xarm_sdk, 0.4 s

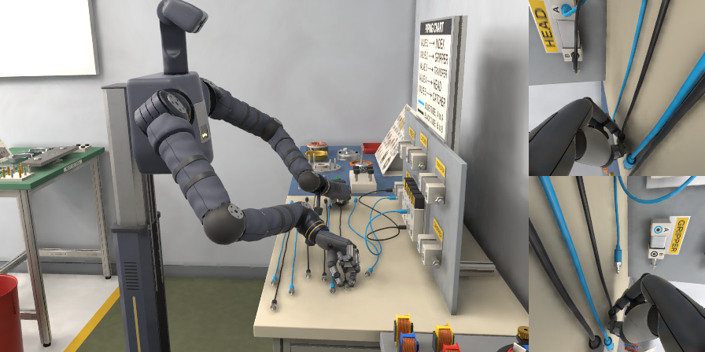R 521 -279 11, 6 -77 -64, 100 1 9, 1, tips 12 36 125, 15 61 127, 6 43 74, -10 40 66, -21 39 59. L 523 350 11, 0 77 -64, -99 -7 -8, 1, tips 12 -36 125, 15 -61 127, 6 -43 74, -10 -40 66, -21 -39 59. Base. Camera 473 -1475 604, -12 96 -26, 99 11 -3
right.set_servo_cartesian([521.3, -278.8, 10.9, 172.3, 49.9, 84.7])
right.set_gripper_position(8)
right.move_thumb(12.0, 36.0, 124.8)
right.move_index(15.2, 60.5, 127.1)
right.move_middle(6.4, 43.3, 74.2)
right.move_ring(-9.9, 40.2, 66.0)
right.move_little(-21.2, 39.1, 59.3)
left.set_servo_cartesian([522.9, 350.1, 10.9, -172.5, 50.1, -80.1])
left.set_gripper_position(9)
left.move_thumb(11.9, -36.3, 125.0)
left.move_index(15.1, -61.4, 127.5)
left.move_middle(6.3, -43.4, 74.3)
left.move_ring(-10.0, -40.1, 65.7)
left.move_little(-21.4, -39.3, 59.4)
base.move(0.0, 0.0, 0.0)

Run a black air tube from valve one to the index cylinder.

right.set_servo_cartesian([521.0, -280.5, 5.1, 173.3, 49.8, 85.5])
right.set_gripper_position(0)
right.move_thumb(16.8, 51.7, 119.8)
right.move_index(19.3, 40.3, 120.4)
right.move_middle(6.4, 43.3, 71.2)
right.move_ring(-9.9, 40.2, 63.0)
right.move_little(-21.2, 39.1, 57.3)
left.set_servo_cartesian([522.8, 351.4, 4.5, -173.3, 49.8, -80.7])
left.set_gripper_position(0)
left.move_thumb(15.8, -51.6, 120.1)
left.move_index(18.2, -41.2, 120.5)
left.move_middle(6.3, -43.4, 71.3)
left.move_ring(-10.0, -40.1, 62.7)
left.move_little(-21.4, -39.3, 56.4)
